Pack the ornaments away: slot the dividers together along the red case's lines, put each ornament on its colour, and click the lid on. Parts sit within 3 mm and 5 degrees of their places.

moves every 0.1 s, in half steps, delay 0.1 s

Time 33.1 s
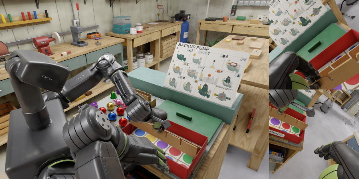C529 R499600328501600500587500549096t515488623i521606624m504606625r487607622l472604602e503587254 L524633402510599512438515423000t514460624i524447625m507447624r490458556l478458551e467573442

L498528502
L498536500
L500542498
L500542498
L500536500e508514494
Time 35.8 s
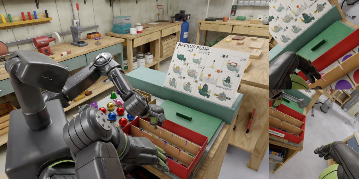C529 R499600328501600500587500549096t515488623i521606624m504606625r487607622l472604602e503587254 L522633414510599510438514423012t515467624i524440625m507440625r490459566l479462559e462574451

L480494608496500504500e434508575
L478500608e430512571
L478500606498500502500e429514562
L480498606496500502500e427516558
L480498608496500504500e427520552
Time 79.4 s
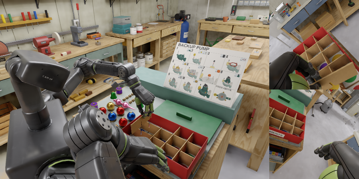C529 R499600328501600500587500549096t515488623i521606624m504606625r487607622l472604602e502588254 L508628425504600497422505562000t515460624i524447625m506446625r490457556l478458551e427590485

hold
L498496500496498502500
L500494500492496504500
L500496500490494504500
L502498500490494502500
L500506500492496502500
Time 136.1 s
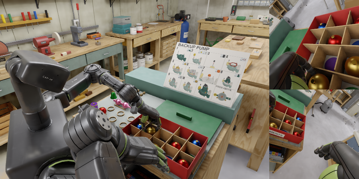C529 R499600328501600500587500549096t515488623i521606624m504606625r487607622l472604602e502588254 L516647421501600492401500489027t515482624i515425625m506455566r490459559l479459554e440598480

hold
hold
hold
hold
L496498502
L494498502
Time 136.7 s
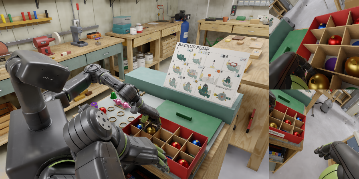C529 R499600328501600500587500549096t515488623i521606624m504606625r487607622l472604602e502588254 L516647421501600492401500489027t515482624i515425625m506455566r490459559l479459554e440598480

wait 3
Lt500497500i500503500
Lt500501500i500501500
Lt500502500i500498500
Lt500502500
hold
Li500499500m500500502r500500502l500500502
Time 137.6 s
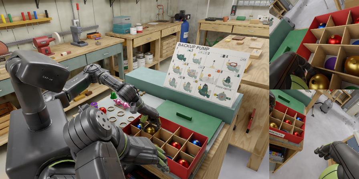C529 R499600328501600500587500549096t515488623i521606624m504606625r487607622l472604602e503588254 L516647421501600492401500489030t515484624i515423625m506455566r490459559l479459554e440598480

L498484502m500501505r500501504l500502503
L498456502m500501505r500501505
L484438512m500501505r500501503l501501503
L459434529502500500500m500500503r500500502
L437448547r500500502
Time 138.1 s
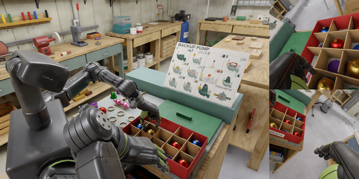C529 R499600328501600500587500549096t515488623i521606624m504606625r487607622l472604602e502588254 L515639422501600492401501489030t515484624i515422625m506457572r490460564l478461557e438594481

L423468558502500500500l500500502
L417484564m500500501e395500532
L415494564502500502500
L417498562504502502500
L417500562
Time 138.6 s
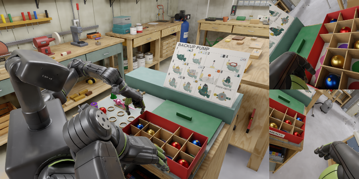C529 R499600328501600500587500549096t515488623i521606624m504606625r487607622l472604602e502588254 L495631437502600494401501489030t515484624i515422625m506457574r490460566l479461560e413593489

L417500562
L419498562502500500500
L419498562
L419498562504500502500
L419500562
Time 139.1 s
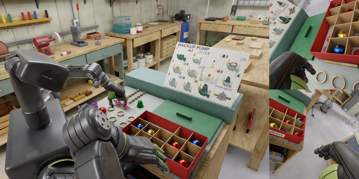C529 R499600328501600500587500549096t515488623i521606624m504606625r487607622l472604602e502588254 L473632454502600497401501489030t515484624i515422625m506457574r490460566l479461560e381600488

L421502562502500502500
L423512562502500500500
L425524560e411532440
L441540547502500502500e435528451
L469556525e463516467
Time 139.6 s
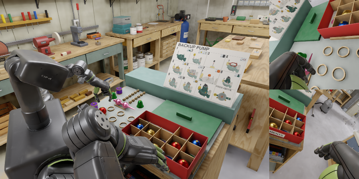C529 R499600328501600500587500549096t515488623i521606624m504606625r487607622l472604602e502588254 L450634471501600500401501489030t515484624i515422625m506457574r490460566l479461560e354608474

L490550510
L500524502
hold
hold
hold
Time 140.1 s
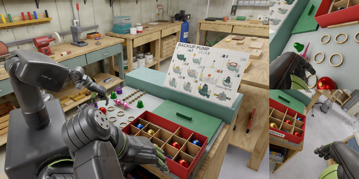C529 R499600328501600500587499549096t515488623i521606624m504606625r487607622l472604602e502588254 L446644475500600501401500489030t515484624i515422625m506457574r490460566l479461560e348610470

hold
hold
L506500500
hold
L504500500
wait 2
L502518500t500502500i500498500
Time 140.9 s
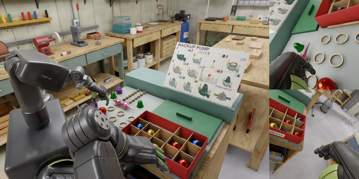C529 R499600328501600500587499549096t515488623i521606624m504606625r487607622l472604602e502588254 L446644475500600501401500489030t515484624i515422625m506457574r490460566l479461560e349610470

L502538500
L500542500i500498500
L500532500
L502518500
hold
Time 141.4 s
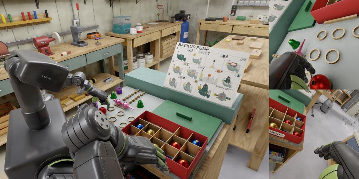C529 R498600328501600500587499549096t515488623i521606624m504606625r487607622l472604602e502588254 L446652475500600501401500489033t515486624i515420625m506457574r490460566l479461560e348609469

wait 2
Lt500495500i500505500
hold
Lt500495500i500505500
Lt499500500i500502500
Lt500497500i500504500m500500499r500500499l500500499
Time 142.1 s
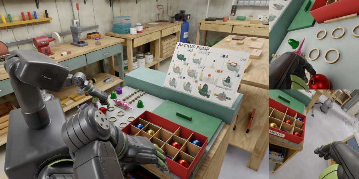C529 R499600328501600500587499549096t515488623i521606624m504606625r487607622l472604602e502588254 L446652475500600501401500489028t515483624i515424625m506457574r490460566l479461560e348609469

Lt500495499i500506499m500500497r500500497l500500497
L502484502t501493499l501500497
L502456502i501506499m500500497r500500497
L504428498m500500497r500500497l501499498
L506408492m500500497
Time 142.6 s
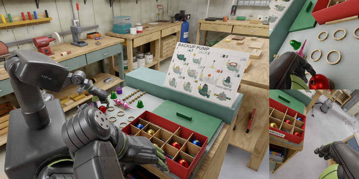C529 R499600328501600500587499549096t515488623i521606624m504606625r487607622l472604602e502588254 L446648475500600501401500489026t515482624i515425625m506456571r490460563l479461557e348609469

L521414474m500500497r500499497l500499498
L543436449
L560460429
L566480421
L568492417
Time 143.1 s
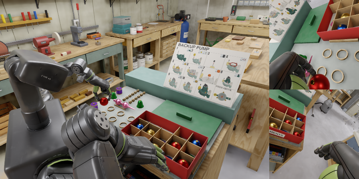C529 R498600328501600500587499549096t515488623i521606624m504606625r487607622l472604602e502588254 L454629465500600500401500489026t515482624i515425625m506456567r491459560l479460554e361605479

L568498417e611466542
L566500419e615460532
L566500417e626454521
L566500417500498500500m500499499r499499499l500500499e634458511
L568500417
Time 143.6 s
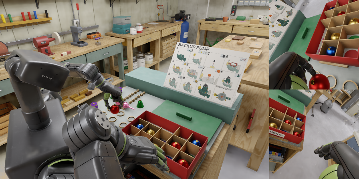C529 R499600328501600499587499549096t515488623i521606624m504606625r487607622l472604602e502588254 L473629442500600500401500489026t515482624i515425625m506456567r491459560l479460554e391595489

L568504419
L566510419
L553532433
L533562459e564516485
L514578482498500498500
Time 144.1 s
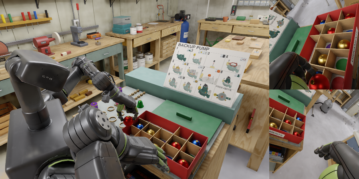C529 R499600328501600500587500549096t515488623i521606624m504606625r487607622l472604602e502588254 L490632421500600499401500489027t515482624i515425625m506455567r490458559l478460553e426589485

L502570496
L496546500
L496520500
hold
hold
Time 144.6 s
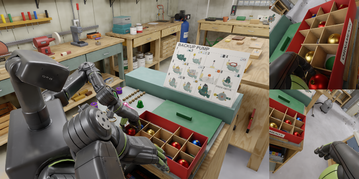C529 R499600328501600500587500549096t515488623i521606624m504606625r487607622l472604602e502588254 L492647418501600498401501489027t515482624i515425625m506455567r490458559l478460553e431596484

hold
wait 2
L498498504
L496498504
hold
hold
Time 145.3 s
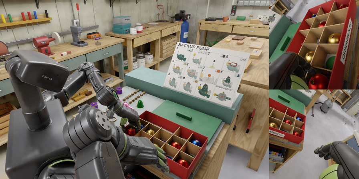C529 R499600328501600500587500549096t515488623i521606624m504606625r487607622l472604602e502588254 L492647418501600498401501489027t515482624i515425625m506455567r490458559l478460553e431596484

hold
Lt500497500i500503500
Lt500501500i500501500
Lt500502500i500498500
Lt500502500i500498500
hold
Li500499500m500501503r500500502l500500502
L498482500i500499500m500501505l500501504
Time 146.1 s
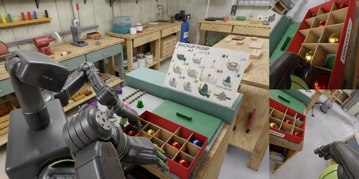C529 R499600328501600500587500549096t515488623i521606624m504606625r487607622l472604602e502588254 L492647418501600498401501489030t515484624i515423625m506456567r490458559l478460553e431596484

L498454502m500500505
L488434518m500500504r500500502l501501503
L467434545m500500503
L447450569r500500502l501500502
L436470583498500500500r500500502e365512525
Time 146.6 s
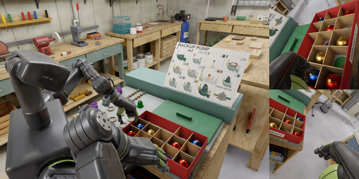C529 R499600328501600500587500549096t515488623i521606624m504606625r487607622l472604602e502588254 L488634424501600499401501489030t515484624i515422625m506456573r490458562l479461558e423591486

L432488589496502500500r500500502e352524513
L430496587l500500501
L426498582498500502500r500501501
L422498576498500502500r500501501
L416498570498500500500
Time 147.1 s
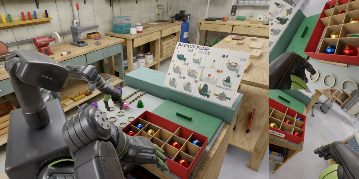C529 R499600328501600500587500549096t515488623i521606624m504606625r487607622l472604602e502588254 L468631448501600497401501489030t515484624i515422625m506456574r490459565l479461560e385598488

L411500564498500500500r500501501
L407500558498500500500
L407498554e396542426
L403500552498500502500e408544420
L403502548498502502500e424548420
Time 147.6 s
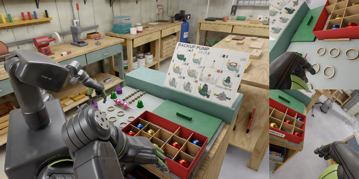C529 R498600328501600500587500549096t515488623i521606624m504606625r487607622l472604602e502588254 L443631464501600496401501488030t515484624i515422625m506456574r490460566l479461560e351609472

L405510548
L407522546498500500500
L427540536
L460558521e475524447
L488552508
